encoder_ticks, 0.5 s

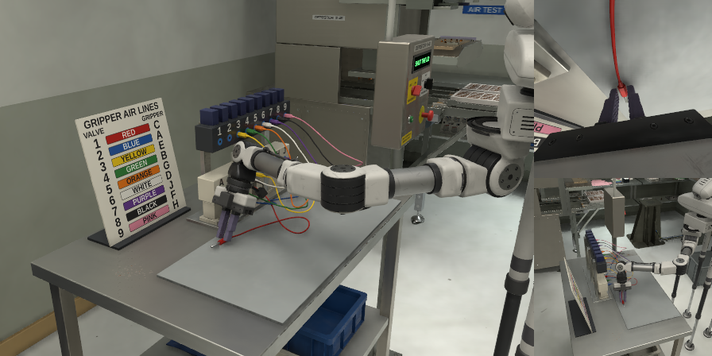R joints -41 89 93 81 -66 -94 -111, 867 89 30, 16 38 -91, -94 34 -2, 17. Torso joints 683. Base. Camera 346 1189 652, 32 -88 -35, -94 -34 0
1582,3059,3107,2971,1295,976,791,17,683,0,0,2048

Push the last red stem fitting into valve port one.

1583,3051,3114,2969,1305,981,790,0,683,0,0,2048
